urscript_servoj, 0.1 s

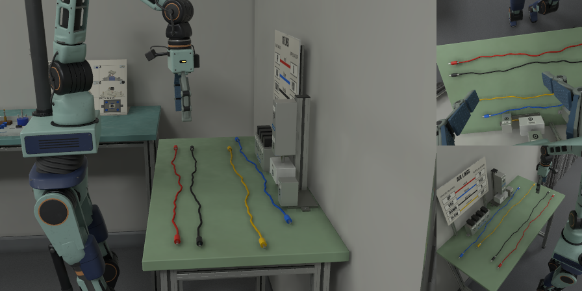R joints 58 9 23 113 -4 58 -36, 356 -240 1136, 1 0 -100, -5 100 0, 123. Torso joints 440. Base. Camera 225 -1653 1469, 15 94 -29, 99 -16 -1
servoj([1.0046, 0.1485, 0.3984, 1.9754, -0.0611, 1.0165, -0.6302])
rq_move(28)
set_torso([0.440])
set_base([0.000, 0.000, 0.0000])

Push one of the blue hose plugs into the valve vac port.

servoj([0.9562, 0.1343, 0.4405, 2.0370, -0.0275, 0.9445, -0.6643])
rq_move(65)
